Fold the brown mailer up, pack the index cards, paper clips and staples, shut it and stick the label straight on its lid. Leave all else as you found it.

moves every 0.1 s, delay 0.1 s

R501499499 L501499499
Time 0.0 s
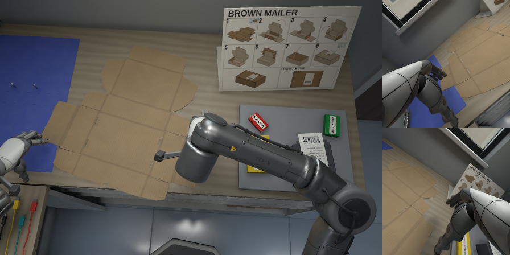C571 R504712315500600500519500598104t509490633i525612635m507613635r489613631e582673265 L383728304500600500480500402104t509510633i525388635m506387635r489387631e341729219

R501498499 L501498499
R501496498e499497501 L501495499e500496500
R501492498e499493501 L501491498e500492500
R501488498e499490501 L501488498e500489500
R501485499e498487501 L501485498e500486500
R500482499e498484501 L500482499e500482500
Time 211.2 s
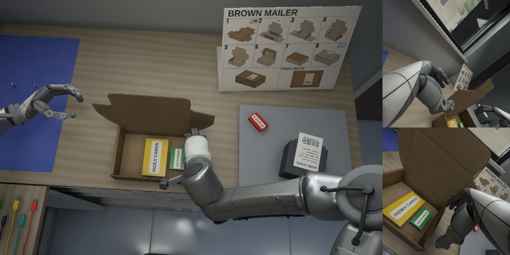C571 R501724306500600501497499600086t510500634i525602635m507602635r489602631e573624260 L414710341596514478477500403042t514478634i525420635m506420635r489420631e359692240

R551499490500487500500e541491466
R551500501500486500500e536491467
R549500513499486500500e524491475
R544500525499487500500e512493486
R539499534500487501500e503495496
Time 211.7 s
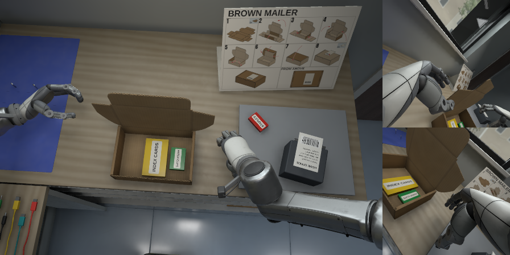C571 R527724304501600500472500596086t510500634i525602635m507602635r489602631e594619242 L414710341596514478477500403042t514478634i525420635m506420635r489420631e359693240

R534499539500488501500
R531498542500489500500
R530499542500489500500
R530498541501489500500
R530501540501489500500
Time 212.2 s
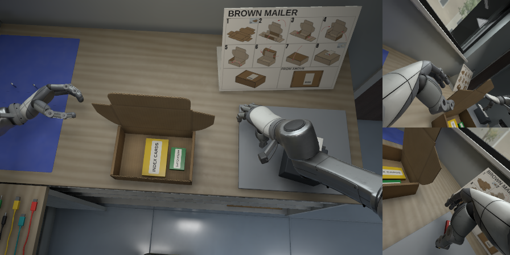C571 R548724327500600499449500586086t510500634i525602635m507602635r489602631e592617245 L414710341596514478477500403042t514478634i525420635m506420635r489420631e359692240

R527505537501490500500
R518516526501493500500
R510528513
R504535504
R501533499501500499500
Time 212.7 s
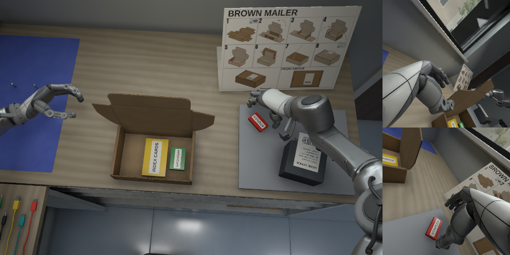C571 R558732342499600500438500579086t510500634i525602635m507602635r489602631e583629253 L414710341596514478477500403042t514478634i525420635m506420635r489420631e359692240

R500521498
R500507498
hold
R499499498500500500500
hold
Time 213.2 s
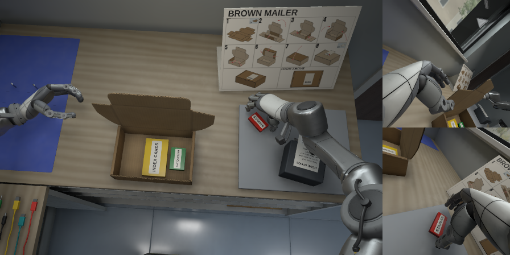C571 R558741342500600500438500579086t510500634i525602635m507602635r489602631e581638254 L414710341596514478477500403042t514478634i525420635m506420635r489420631e359692240

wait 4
R499498498
hold
hold
hold
R500507498t500501500i500499500m500499500r500499500
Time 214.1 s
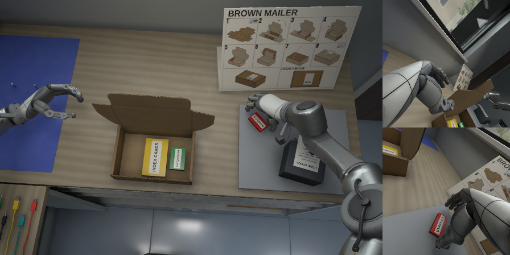C571 R558741342500600500438500579086t510500634i525602635m507602635r489602631e581638254 L414710341596514478477500403042t514478634i525420635m506420635r489420631e359692240

R500515498t500506500i500496500m500498500
R500517498t500501500i500499500m500499500
R500513499
R499512498
R500510498
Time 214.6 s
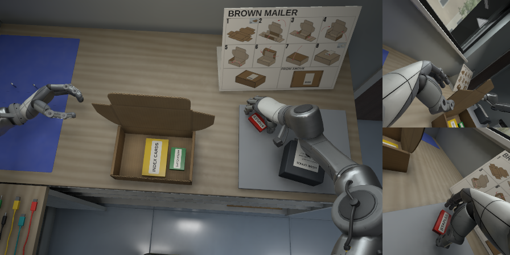C571 R558748342500600500438500579082t511502634i525600635m507601635r489602631e579644254 L414710341596514478477500403042t514478634i525420635m506420635r489420631e359692240

R500507498
hold
hold
Rt500501500i500498500m499498500r500498500
Rt501504500i500495500m500494500r500495500
Rt501507500i500491500m500491500r500492500
